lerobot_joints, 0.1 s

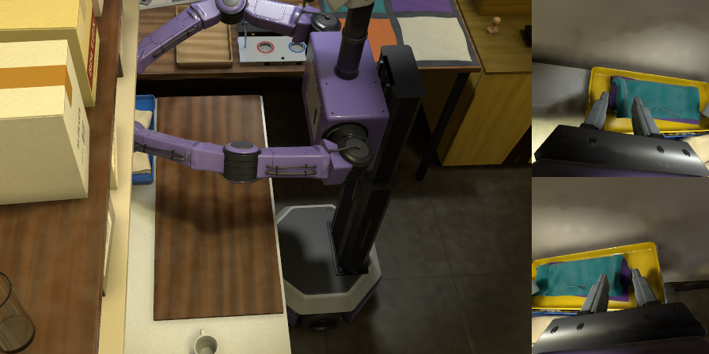R joints 99 24 66 60 -81 -42 -129, 774 -153 47, 66 18 -73, 11 -98 -14, 42. L joints 101 9 56 51 88 39 33, 777 67 47, 65 -20 -73, -14 -98 14, 42. Torso joints 743. Base. Camera 460 1220 1540, -10 -58 -81, -99 9 6
{"right_j1.pos": 98.5, "right_j2.pos": 24.2, "right_j3.pos": 66.2, "right_j4.pos": 59.9, "right_j5.pos": -81.0, "right_j6.pos": -42.4, "right_j7.pos": -129.0, "right_grip.pos": 44, "left_j1.pos": 101.4, "left_j2.pos": 9.3, "left_j3.pos": 56.2, "left_j4.pos": 51.3, "left_j5.pos": 88.0, "left_j6.pos": 39.3, "left_j7.pos": 32.7, "left_grip.pos": 44, "t1.pos": 743.3, "forward.pos": 0.0, "left.pos": 0.0, "turn_left.pos": 0.0}

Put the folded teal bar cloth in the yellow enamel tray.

{"right_j1.pos": 102.4, "right_j2.pos": 28.8, "right_j3.pos": 63.6, "right_j4.pos": 69.8, "right_j5.pos": -90.6, "right_j6.pos": -39.8, "right_j7.pos": -119.5, "right_grip.pos": 44, "left_j1.pos": 107.5, "left_j2.pos": 12.8, "left_j3.pos": 51.4, "left_j4.pos": 63.3, "left_j5.pos": 78.9, "left_j6.pos": 34.2, "left_j7.pos": 48.8, "left_grip.pos": 44, "t1.pos": 742.2, "forward.pos": 0.0, "left.pos": 0.0, "turn_left.pos": 0.0}
